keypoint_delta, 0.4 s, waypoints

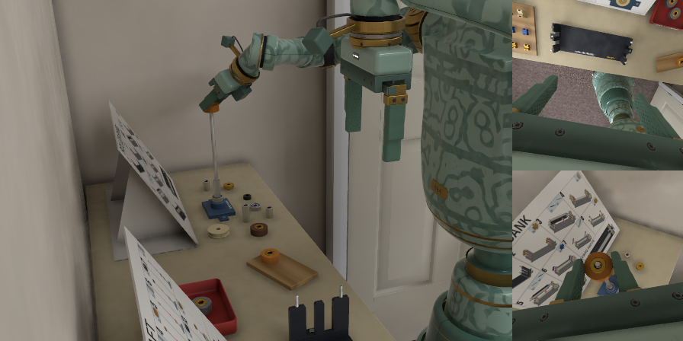R -126 379 1397, -63 65 43, 57 0 82, 39. L 139 252 731, -1 100 1, -24 -1 97, 110. Base. Camera 671, -2 37 93, 100 4 0

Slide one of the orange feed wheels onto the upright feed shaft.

R501629500504499507495499493 B500500500
